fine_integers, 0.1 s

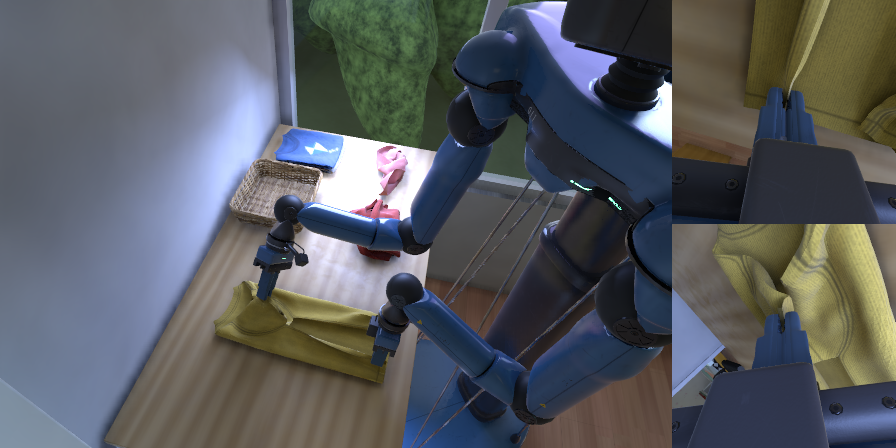R 529 -254 65, 45 45 -77, -68 -38 -62, 4. L 314 -16 40, 22 15 -97, -53 -81 -24, 5. Base. Camera 583 379 1036, -23 -62 -75, -95 32 3
52906,-25427,6523,-21658,11851,-2512,384,31401,-1639,4048,-27980,8594,-2438,512,0,0,0

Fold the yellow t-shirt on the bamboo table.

51846,-26976,4701,-21498,12128,-2246,0,31076,-2258,3193,-27755,8528,-2034,664,5,-7,-3
